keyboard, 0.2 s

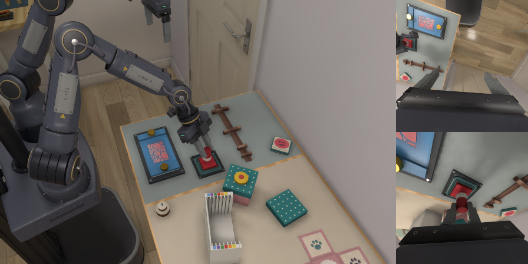R 27 872 677, 39 88 -28, 57 0 82, 26. L -131 616 982, 0 100 0, -54 0 84, 110. Base. Camera 1794, 0 76 66, 100 0 0

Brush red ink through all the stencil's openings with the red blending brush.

R> f9 s1 x26
